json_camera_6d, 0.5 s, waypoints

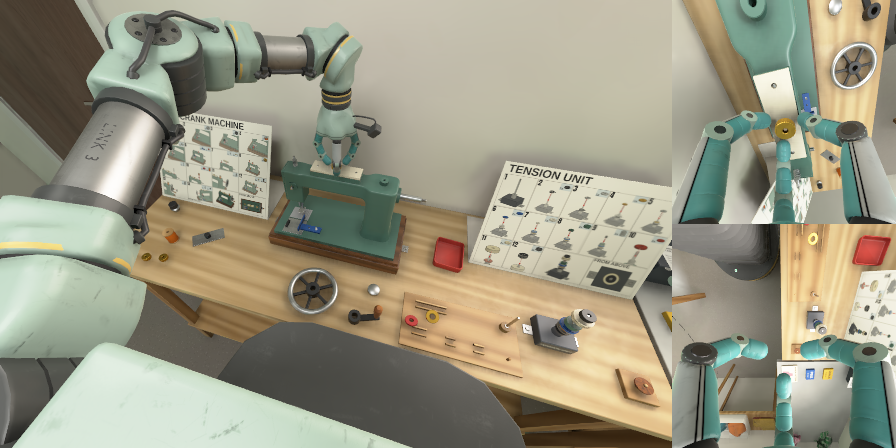R 411 113 291, 0 63 78, 73 -54 43, 40, tips 0 -28 133, 24 14 133, -24 14 133. L 1 -150 657, 0 63 77, 1 77 -63, 35, tips 0 26 147, 22 -13 146, -21 -13 146. Base. Head 16 51. Camera 694, 0 -63 -77
{"right": {"position": [0.411, 0.113, 0.291], "rotation": [-0.689, -0.560, 0.460, 0.725, -0.536, 0.432], "gripper": 0.040, "thumb": [0.000, -0.028, 0.133], "index": [0.024, 0.014, 0.133], "middle": [-0.024, 0.014, 0.133]}, "left": {"position": [0.001, -0.150, 0.657], "rotation": [1.000, -0.008, 0.003, 0.008, 0.773, -0.634], "gripper": 0.035, "thumb": [0.000, 0.026, 0.147], "index": [0.022, -0.013, 0.146], "middle": [-0.021, -0.013, 0.146]}, "base": [0.000, 0.000, 0.000], "head": [0.276, 0.883]}

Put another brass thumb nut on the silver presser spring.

{"right": {"position": [0.411, 0.112, 0.291], "rotation": [-0.689, -0.559, 0.461, 0.725, -0.537, 0.432], "gripper": 0.040, "thumb": [0.000, -0.028, 0.133], "index": [0.024, 0.014, 0.133], "middle": [-0.025, 0.014, 0.132]}, "left": {"position": [0.000, -0.171, 0.629], "rotation": [1.000, -0.008, 0.003, 0.008, 0.773, -0.634], "gripper": 0.040, "thumb": [0.000, 0.028, 0.146], "index": [0.024, -0.014, 0.146], "middle": [-0.024, -0.014, 0.146]}, "base": [0.000, 0.000, 0.000], "head": [0.276, 0.883]}
